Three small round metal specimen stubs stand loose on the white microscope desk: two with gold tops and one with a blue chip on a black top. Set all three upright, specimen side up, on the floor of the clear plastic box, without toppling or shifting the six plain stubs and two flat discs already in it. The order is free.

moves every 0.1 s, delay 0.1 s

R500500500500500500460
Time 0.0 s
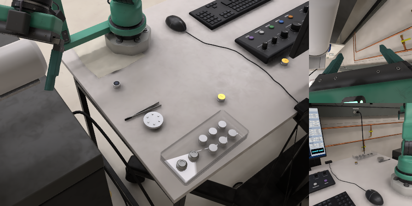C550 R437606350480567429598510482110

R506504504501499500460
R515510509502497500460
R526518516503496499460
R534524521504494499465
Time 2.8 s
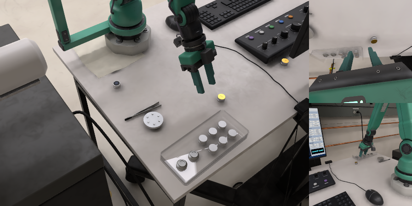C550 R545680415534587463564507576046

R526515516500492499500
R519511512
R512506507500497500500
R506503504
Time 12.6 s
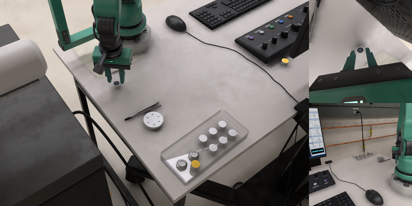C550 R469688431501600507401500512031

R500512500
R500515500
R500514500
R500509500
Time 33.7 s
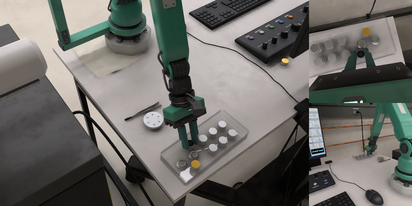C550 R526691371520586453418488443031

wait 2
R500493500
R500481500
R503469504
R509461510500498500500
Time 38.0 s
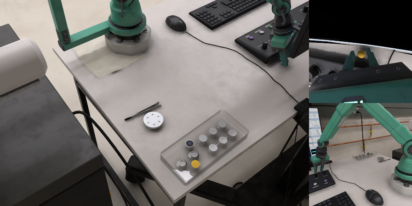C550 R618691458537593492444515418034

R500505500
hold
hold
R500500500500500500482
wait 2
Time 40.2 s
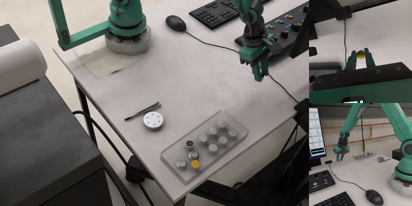C550 R582681424532593480423513438024

R450498451499511501500
R449497451498510502500
R449497452498509502500
R449498452498508503500
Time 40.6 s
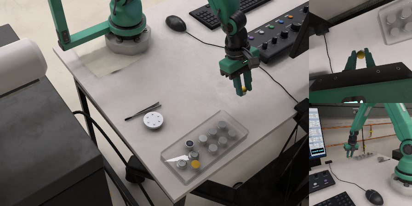C550 R565680408527593475415511449024

R449498452498506504500
R449498451497504504500
R449497452497502505500
R449497452497500505500
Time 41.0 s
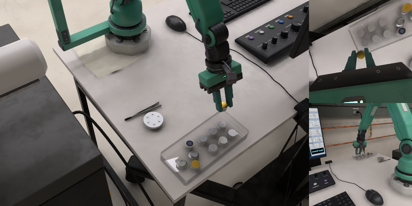C550 R547679391521593470411506455024

R449497452497498506500
R449498454497497506500
R453498457497496506500
R458499462498496506500
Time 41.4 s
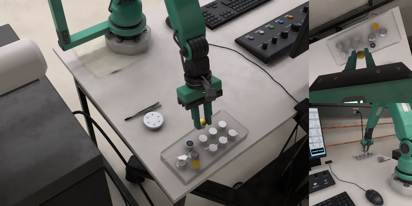C550 R530678375515593467412498453024

R465502468499497505500
R473504475499498504500
R483507485
R491509493499499501500
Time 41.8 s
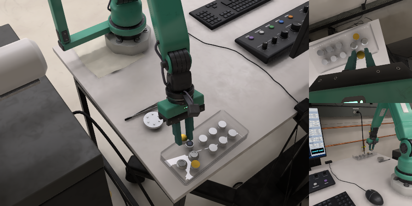C550 R518679365511594467414492449024

hold
R499504500
hold
hold
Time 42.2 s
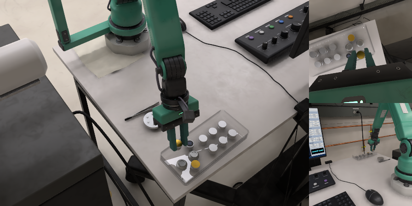C550 R517681364511593466414491449024

hold
R501507499
R501513499
R501517499
R500517500
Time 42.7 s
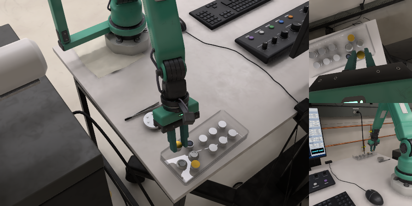C550 R517684363511593466414491449024

R500515500
R500513500
R500511500
R500509500
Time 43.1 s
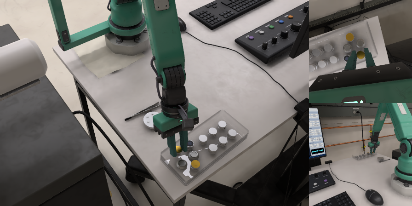C550 R517689363511593466414492449024

hold
hold
R500501501500500500490
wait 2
R500501500
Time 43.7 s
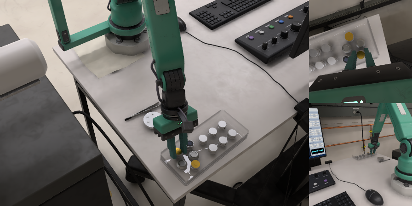C550 R517691363511593466414491449024

hold
hold
R500501500500500500510
R500501500500500500507
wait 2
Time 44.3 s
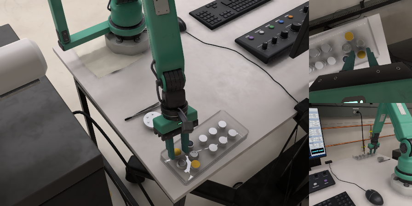C550 R517691363511593466414492449031

R500493500
R500481500
R499467501
R498455504
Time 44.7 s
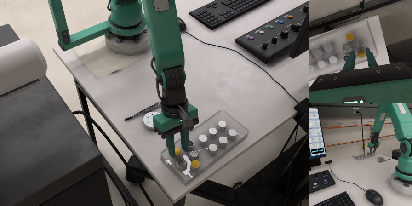C550 R517686364511593466414491449031

R496450512
R493450521
R491455527
R491462528
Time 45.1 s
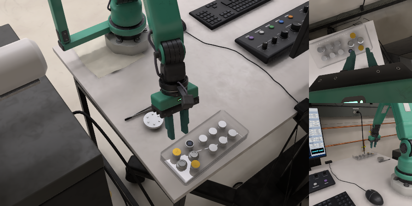C550 R515668369511593466414491449031

R493472522
R496485513
hold
hold
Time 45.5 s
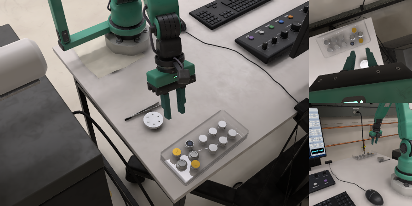C550 R513661375511593466414491449031

hold
hold
hold
hold
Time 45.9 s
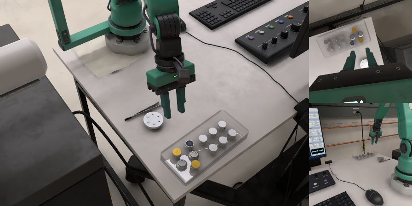C550 R513661375511593466414491449031

hold
hold
hold
hold
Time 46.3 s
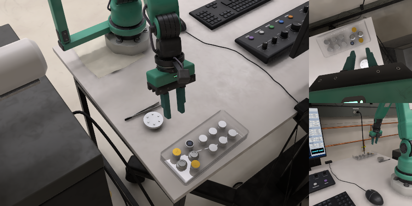C550 R513661375511593466414491449031

done
